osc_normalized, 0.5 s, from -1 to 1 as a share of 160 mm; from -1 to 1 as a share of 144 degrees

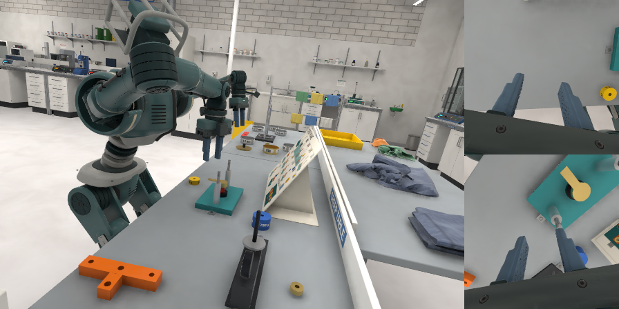R 339 -95 191, 1 1 -100, 53 85 1, 38. L 336 329 235, 17 -5 -99, -25 -97 0, 48. Base. Camera 571 -902 448, -19 94 -28, 97 23 11

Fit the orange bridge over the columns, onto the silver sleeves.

[-0.129, -0.795, -0.112, 0.001, 0.001, -0.115, 0.25, 0.000, 0.000, 0.000, 0.000, 0.000, 0.000, 0.13, 0.000, 0.000, 0.000]
